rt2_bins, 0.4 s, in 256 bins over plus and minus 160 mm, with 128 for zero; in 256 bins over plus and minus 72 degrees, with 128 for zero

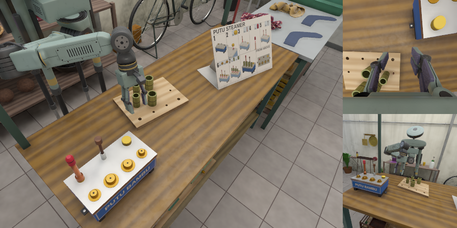R 680 -65 174, 27 -5 -96, -17 -99 1, 56. Base. Camera 1125 -448 781, -39 54 -75, 76 65 7

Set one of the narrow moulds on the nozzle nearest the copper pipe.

0 70 177 118 128 129 135 135 128 128 128
